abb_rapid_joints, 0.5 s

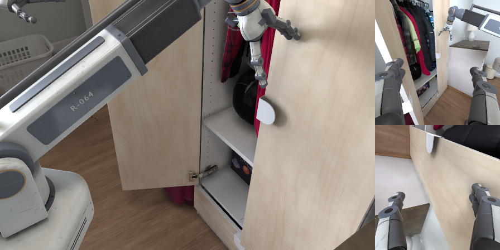R joints 44 113 125 -17 -84 -16, 445 -650 1210, 14 -54 -83, 83 -39 40, 126, tips 0 -75 145, 12 75 146, -12 73 147. L joints 8 93 186 87 -105 -4, 620 13 1208, -12 -99 -7, -99 13 -10, 126, tips 0 75 145, 12 -74 147, -12 -74 147. Torso joints 687. Camera -329 -582 1640, 75 14 -65, 18 -98 0
T_ROB_R: MoveAbsJ [44.2,113.4,124.7,-16.8,-83.7,-16.4], vmax, fine, tool0;
T_ROB_R: g_MoveTo 126.1;
T_ROB_R: Set_thumb [0.0,-75.1,145.5];
T_ROB_R: Set_index [11.5,74.7,146.2];
T_ROB_R: Set_middle [-11.5,72.8,147.0];
T_ROB_L: MoveAbsJ [8.1,92.8,186.0,86.6,-105.4,-3.8], vmax, fine, tool0;
T_ROB_L: g_MoveTo 126.1;
T_ROB_L: Set_thumb [0.0,75.2,145.4];
T_ROB_L: Set_index [11.5,-74.1,146.5];
T_ROB_L: Set_middle [-11.5,-74.1,146.5];
Set_torso [687.4];

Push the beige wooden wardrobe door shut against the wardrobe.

T_ROB_R: MoveAbsJ [43.7,112.4,138.1,-17.2,-82.6,-13.2], vmax, fine, tool0;
T_ROB_R: Set_thumb [0.0,-74.9,145.6];
T_ROB_R: Set_index [11.5,74.4,146.0];
T_ROB_R: Set_middle [-11.5,74.5,146.1];
T_ROB_L: MoveAbsJ [8.1,92.8,185.9,86.6,-105.5,-3.9], vmax, fine, tool0;
